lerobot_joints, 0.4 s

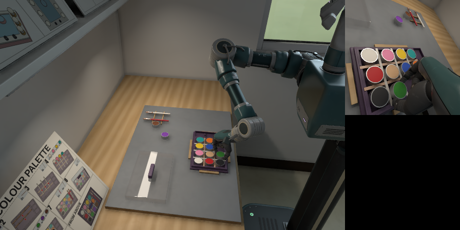R joints 97 4 -121 121 -110 96 -14, 371 20 47, 0 1 -100, 71 -71 -1, 22, tips 14 20 124, 15 70 125, 7 45 63, -10 43 56, -22 42 51. Torso joints 631. Base. Camera 475 836 798, 10 -81 -57, -99 -13 1
{"j1.pos": 97.5, "j2.pos": 3.7, "j3.pos": -120.8, "j4.pos": 121.4, "j5.pos": -110.0, "j6.pos": 95.7, "j7.pos": -14.3, "grip.pos": 23, "thumb_x.pos": 13.9, "thumb_y.pos": 20.5, "thumb_z.pos": 124.1, "index_x.pos": 14.6, "index_y.pos": 69.7, "index_z.pos": 125.1, "middle_x.pos": 6.7, "middle_y.pos": 44.9, "middle_z.pos": 62.8, "ring_x.pos": -9.8, "ring_y.pos": 43.2, "ring_z.pos": 56.1, "little_x.pos": -22.1, "little_y.pos": 41.8, "little_z.pos": 50.7, "t1.pos": 630.5, "forward.pos": 0.0, "left.pos": 0.0, "turn_left.pos": 0.0}

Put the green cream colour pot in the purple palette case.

{"j1.pos": 97.5, "j2.pos": 3.8, "j3.pos": -120.9, "j4.pos": 121.4, "j5.pos": -110.1, "j6.pos": 95.7, "j7.pos": -14.4, "grip.pos": 31, "thumb_x.pos": 15.0, "thumb_y.pos": 15.8, "thumb_z.pos": 124.2, "index_x.pos": 14.7, "index_y.pos": 78.6, "index_z.pos": 125.0, "middle_x.pos": 6.7, "middle_y.pos": 43.2, "middle_z.pos": 71.1, "ring_x.pos": -9.7, "ring_y.pos": 41.2, "ring_z.pos": 61.7, "little_x.pos": -21.2, "little_y.pos": 39.8, "little_z.pos": 55.6, "t1.pos": 630.5, "forward.pos": 0.0, "left.pos": 0.1, "turn_left.pos": 0.0}
